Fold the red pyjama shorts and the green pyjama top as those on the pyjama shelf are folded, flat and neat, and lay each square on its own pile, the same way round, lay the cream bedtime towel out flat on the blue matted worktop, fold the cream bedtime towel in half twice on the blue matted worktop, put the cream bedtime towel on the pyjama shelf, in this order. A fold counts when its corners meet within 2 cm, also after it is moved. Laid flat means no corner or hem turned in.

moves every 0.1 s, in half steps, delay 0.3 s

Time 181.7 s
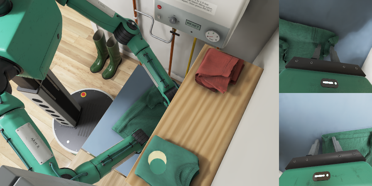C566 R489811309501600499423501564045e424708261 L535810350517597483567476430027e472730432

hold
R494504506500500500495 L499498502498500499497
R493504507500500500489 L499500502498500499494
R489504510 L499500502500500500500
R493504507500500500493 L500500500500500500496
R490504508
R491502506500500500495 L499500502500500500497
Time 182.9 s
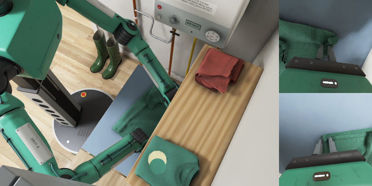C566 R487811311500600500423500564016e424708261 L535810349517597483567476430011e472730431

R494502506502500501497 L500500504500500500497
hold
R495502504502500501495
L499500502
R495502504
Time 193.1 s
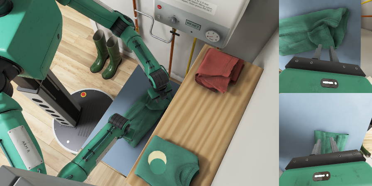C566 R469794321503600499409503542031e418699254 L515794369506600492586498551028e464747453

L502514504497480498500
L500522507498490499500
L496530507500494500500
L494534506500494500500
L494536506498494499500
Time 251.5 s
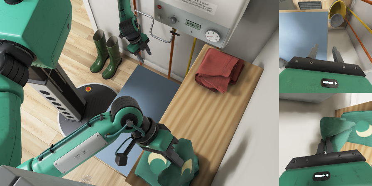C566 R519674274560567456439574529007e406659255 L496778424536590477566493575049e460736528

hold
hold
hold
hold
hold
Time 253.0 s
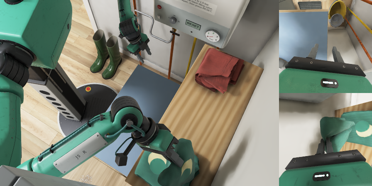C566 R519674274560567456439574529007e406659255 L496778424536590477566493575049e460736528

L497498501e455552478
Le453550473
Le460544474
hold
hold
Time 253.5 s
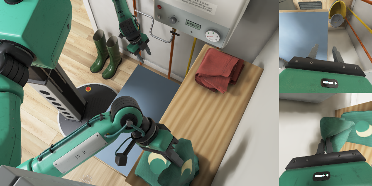C566 R519674274560567456439574529007e406659255 L496778424536590476566494575049e450747525

hold
hold
hold
hold
B500501500
B497508500
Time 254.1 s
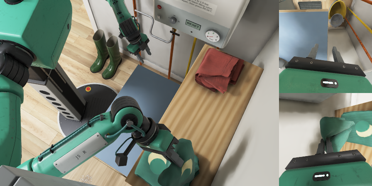C566 R519674274560567456439574529007e406659255 L496778424536590477566493575049e445752521

B491521500
B485532500
B484534500
B487527501
B493514501
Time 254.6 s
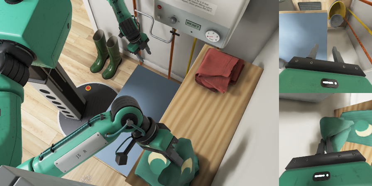C566 R519675275560567457439574530007e405659260 L495778426536591477566493575049e444752526

hold
R504512472503500499500
hold
hold
hold
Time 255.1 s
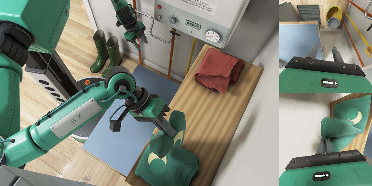C566 R515672293561566456439574528007e403659272 L492778442536590476566494575049e441752537

hold
hold
hold
hold
hold
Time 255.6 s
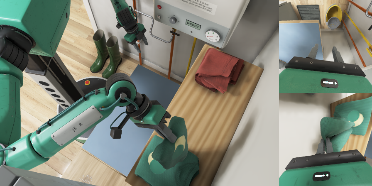C566 R515673291561566456440574529007e402659271 L492778441536590477566493575049e441752538

hold
hold
hold
R497496498506500509500
R498496492514502519500
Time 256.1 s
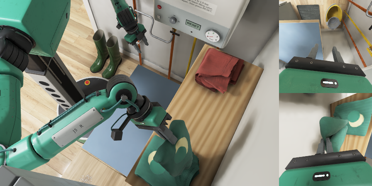C566 R516674289561567457440574529007e402659271 L492778440536590477566493575049e441752537

R498496489518502521500
R496496491518502521500
R494496491518502521500
R494496491516502520500
R496496491515502521500
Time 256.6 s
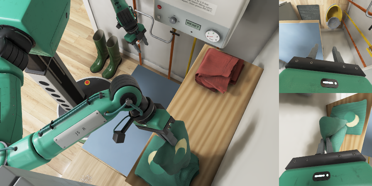C566 R516673288553576462432565535007e405658272 L492778440536590477566493575049e441752537

R498496489517502522500
R498496489517502522500
R496498488517502525500
R495498490519500526500
R495498490517500525500
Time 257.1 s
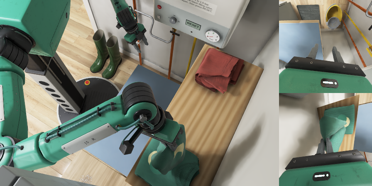C566 R515673285536590474422544545007e411655275 L492778440536590477566493575049e441752537

R496498488517502525500e544484528
R496498488517502525500e544484531
R494496487517500525500
R495498490515500524500
R496498495510502514500
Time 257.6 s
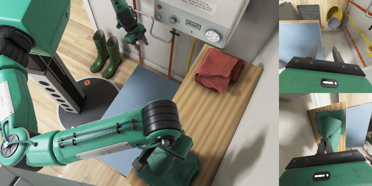C566 R515673281513599491415516551007e420652281 L492778440536590477566493575049e441752537

hold
R494496501500500500500
hold
hold
hold
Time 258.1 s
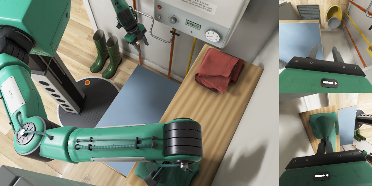C566 R515673278497600502415496552007e428650286 L492778440536590477566493575049e441752537

hold
hold
hold
hold
hold
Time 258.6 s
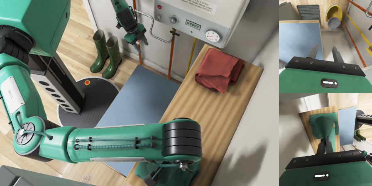C566 R515673278497600502415497552007e429650286 L492778440536590477566493575049e441752537

hold
hold
hold
hold
hold
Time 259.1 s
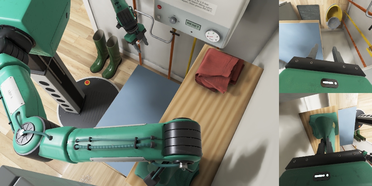C566 R514673278497600502415497552007e428650286 L492778440536590477566493575049e441752537

hold
hold
hold
hold
hold
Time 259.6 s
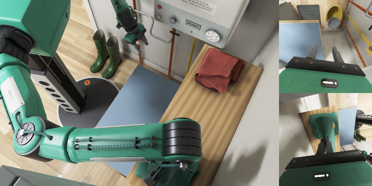C566 R514673278497600502415497552007e428650286 L492778440536590477566493575049e441752537

hold
hold
hold
hold
hold
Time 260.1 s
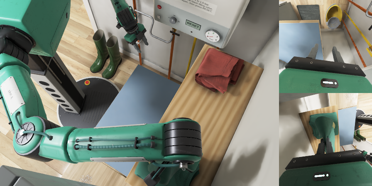C566 R514673278497600502415497552007e428650286 L492778440536590477566493575049e441752537

hold
hold
hold
hold
hold
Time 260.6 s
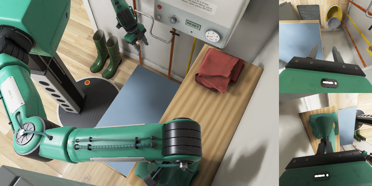C566 R514673278497600502415497552007e428650286 L492778440536590477566493575049e441752537

R493498507
R471494527e478498486
R447492547498500499500e447490471
R435492558498500496500e441494467
R434492560e446496473
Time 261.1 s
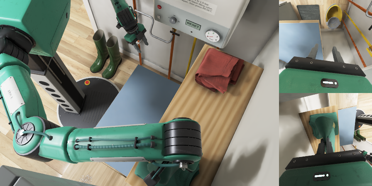C566 R514673278497600502415497552007e428650286 L492778440536590477566493575049e441752537

R441494559499500497500e451486480
R448498559
R449502562499500497500
R449508565
R449518565499500497500
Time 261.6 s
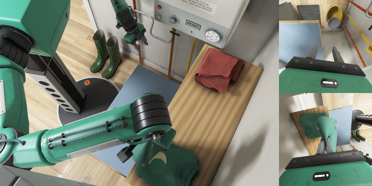C566 R499672292500600500414500552007e413648278 L492778440536590477566493575049e441752537

R451528566498500496500
R455536564499500494500
R461542561e482512491
R469548552499500497500e490512494
R478552543498500496500e493510496
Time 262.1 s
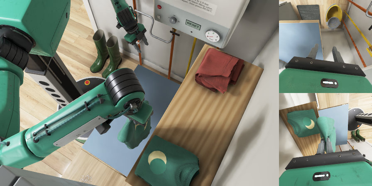C566 R486677308503600498415503552007e404651274 L492778440536590477566493575049e441752537

R484558533
R487562525499500497500
R489574521
R490584520498498499500
R492590516
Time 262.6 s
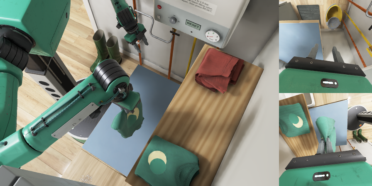C566 R479691320506600496415507552007e400654271 L492778440536590477566493575049e441752537

R493594515499500497500
R494594513
R495590508499500497500
R498588503498500496500
R500588500496500495500
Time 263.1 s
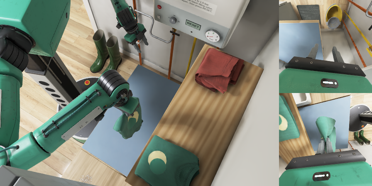C566 R478714324507600495415509551007e400663270 L492778440536590477566493575049e441752537

R504586498
R507584497498500496500e512522500
R508580495499500494500e516522505
R506578494497498493500e516522505
R510574492496498495500
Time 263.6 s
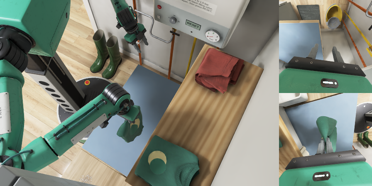C566 R478738324510599493415512551007e401671270 L492778440536590477566493575049e441752537

R513564491496500495500
R510538495
R503510499499500497500
hold
hold
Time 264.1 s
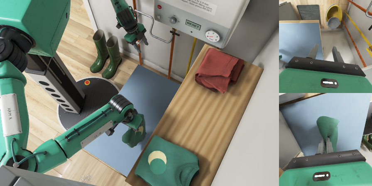C566 R481759322514599491415517551007e405677271 L492778440536590477566493575049e441752537

hold
hold
hold
R504522498498500496500
R506544494
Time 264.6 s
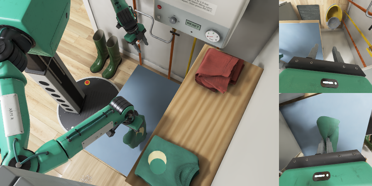C566 R482761322515598491416518551007e405678271 L492778440536590477566493575049e441752537

R497548501
R486540510500500500500
R477532518501500503500
R470526521502500504500
R466524523
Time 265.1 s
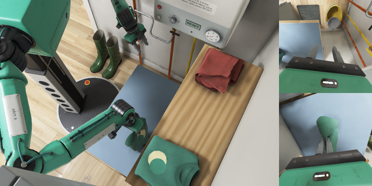C566 R483768321517598490416520551007e407681271 L492778440536590477566493575049e441752537

R467522522e503506502
R466522523
R465520525
R463520524
R466520523
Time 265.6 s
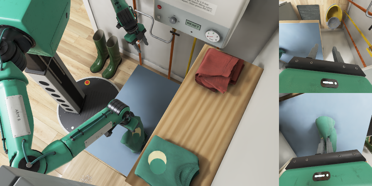C566 R476776326515598491416517551007e407684272 L492778440536590477566493575049e441752537

R466524523499500497500
R466526523497500493500
R467526522495500492500
R469528523495500492500
R470528521495500492500
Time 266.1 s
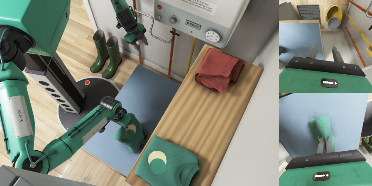C566 R467783332516598491416518551007e407688272 L492778440536590477566493575049e441752537

R471528519494500491500
R471528519493500488500e511526509
R471526519491500485500
R475524517491498485500
R475524517491498485500
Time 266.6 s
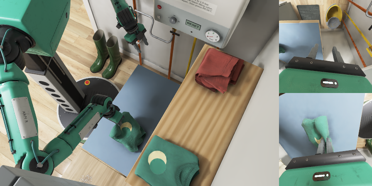C566 R459791337523596486418527550007e407695273 L492778440536590477566493575049e441752537

R475526517489500484495
R478522517489500484500
R478520517491500485500
R479518515492500486500
R480516513492500486500
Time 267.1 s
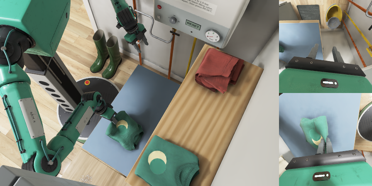C566 R452799342538590477423544546005e409706277 L492778440536590477566493575049e441752537

R483516513492500486500
R483514513491500487500
R484512511491500487500e511528519
R488506507494500491500
hold
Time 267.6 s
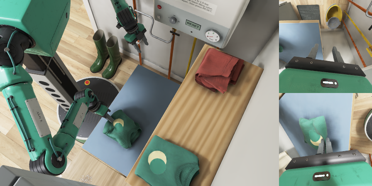C566 R448803345548583472429556543005e409714280 L492778440536590477566493575049e441752537

hold
hold
hold
hold
R498498499
hold
